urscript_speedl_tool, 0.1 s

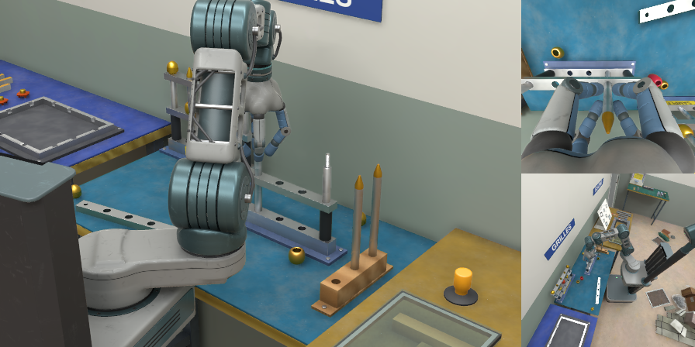R -12 725 1534, 0 100 1, -7 -1 100, 28, tips 0 -23 157, 23 0 157, 0 23 158, -23 0 157. Base. Camera 1709, 0 45 89, 100 1 0

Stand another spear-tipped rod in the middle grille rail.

speedl(in_tool([-0.005, -0.005, -0.208, 0.06, -0.02, 0.00]), a=5)
rq_move(199)
set_thumb([0.000, 0.000, 0.000])
set_index([0.000, 0.000, 0.000])
set_middle([0.000, 0.000, 0.000])
set_ring([0.000, 0.000, 0.000])
set_base([0.000, 0.000, 0.00])
